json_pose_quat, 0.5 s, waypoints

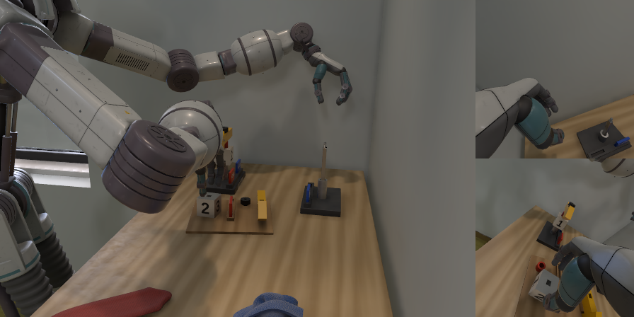R 471 42 100, 0 0 -100, 49 87 0, 70, tips 21 13 153, 34 103 154, 9 103 155. L 915 254 309, -14 -34 -93, -92 38 0, 41, tips 21 -28 153, 30 -88 154, 6 -89 154. Base. Camera 337 -1180 549, 17 94 -29, 98 -18 0
{"right": {"position": [0.471, 0.042, 0.100], "rotation": [0.000, 0.252, 0.968, 0.001], "gripper": 0.070, "thumb": [0.021, 0.013, 0.153], "index": [0.034, 0.103, 0.154], "middle": [0.009, 0.103, 0.155]}, "left": {"position": [0.915, 0.254, 0.309], "rotation": [0.157, 0.546, -0.816, 0.106], "gripper": 0.041, "thumb": [0.021, -0.028, 0.153], "index": [0.030, -0.088, 0.154], "middle": [0.006, -0.089, 0.154]}, "base": [0.000, 0.000, 0.000]}

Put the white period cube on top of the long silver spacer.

{"right": {"position": [0.471, 0.042, 0.056], "rotation": [0.000, 0.250, 0.968, -0.002], "middle": [0.009, 0.102, 0.155]}, "left": {"thumb": [0.022, -0.028, 0.153]}}
